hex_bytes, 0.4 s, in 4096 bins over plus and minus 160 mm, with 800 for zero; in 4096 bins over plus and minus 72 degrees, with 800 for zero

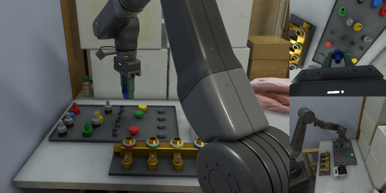R -62 337 825, 0 100 0, -50 0 87, 36. Base. Camera 1228, 0 39 92, 100 1 0

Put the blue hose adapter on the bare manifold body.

6A34228018007FC63AFFF800800800
